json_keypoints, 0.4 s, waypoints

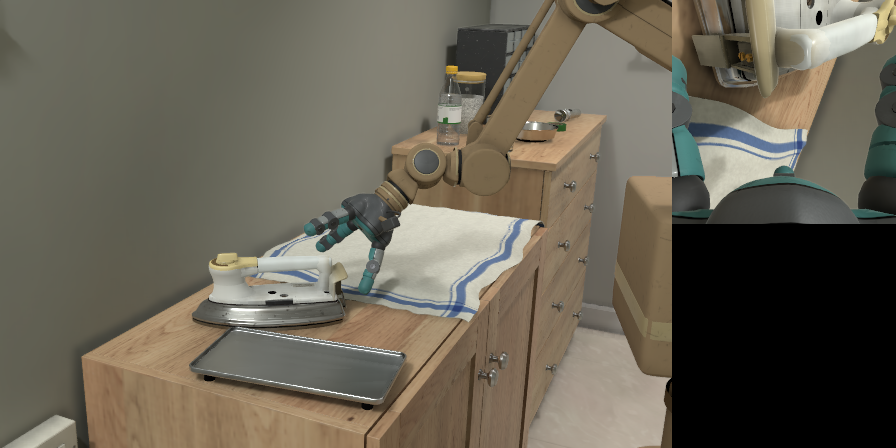R 194 -711 89, 39 -66 -64, -30 -75 58, 133, tips 0 -80 120, 70 40 120, -70 40 120. Camera 1451 -488 526, -94 -17 -29, -18 98 1
{"arm": {"points": [146.7, -632.4, 166.7, 216.9, -653.5, 44.8, 171.1, -768.7, 134.2], "thumb": [0.0, -80.4, 119.6], "index": [69.6, 40.2, 119.6], "middle": [-69.5, 40.1, 119.6]}}

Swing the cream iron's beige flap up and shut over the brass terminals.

{"arm": {"points": [138.7, -643.2, 155.2, 209.9, -667.6, 34.5, 162.4, -780.4, 126.0]}}
